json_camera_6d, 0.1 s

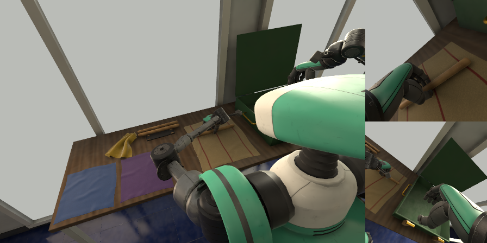R 466 -133 692, 8 77 64, -29 -59 75, 45, tips 15 17 124, 21 77 125, 4 77 125, -12 77 122, -28 80 110. L 178 47 996, 6 73 68, 26 64 -72, 15, tips 15 -27 124, 21 -58 125, 4 -57 126, -13 -56 122, -28 -53 109. Base. Camera 700, -8 -77 -63
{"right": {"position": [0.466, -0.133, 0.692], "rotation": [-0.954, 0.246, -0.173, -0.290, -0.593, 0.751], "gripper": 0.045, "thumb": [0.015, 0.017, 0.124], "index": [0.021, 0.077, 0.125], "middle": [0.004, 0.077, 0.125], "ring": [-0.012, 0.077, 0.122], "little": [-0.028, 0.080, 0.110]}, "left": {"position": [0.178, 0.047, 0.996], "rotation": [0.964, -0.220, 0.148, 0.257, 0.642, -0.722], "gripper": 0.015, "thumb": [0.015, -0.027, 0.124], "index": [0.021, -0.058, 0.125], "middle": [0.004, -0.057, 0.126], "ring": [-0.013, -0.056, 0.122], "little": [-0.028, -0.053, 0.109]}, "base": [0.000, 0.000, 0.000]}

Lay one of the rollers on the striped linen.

{"right": {"position": [0.466, -0.133, 0.692], "rotation": [-0.954, 0.246, -0.173, -0.290, -0.594, 0.751], "gripper": 0.045, "thumb": [0.015, 0.017, 0.124], "index": [0.021, 0.077, 0.125], "middle": [0.004, 0.076, 0.125], "ring": [-0.012, 0.077, 0.122], "little": [-0.028, 0.080, 0.110]}, "left": {"position": [0.180, 0.052, 1.000], "rotation": [0.964, -0.221, 0.147, 0.257, 0.643, -0.722], "gripper": 0.000, "thumb": [0.014, -0.042, 0.120], "index": [0.021, -0.050, 0.122], "middle": [0.004, -0.052, 0.124], "ring": [-0.012, -0.054, 0.121], "little": [-0.027, -0.053, 0.109]}, "base": [0.000, 0.000, 0.000]}
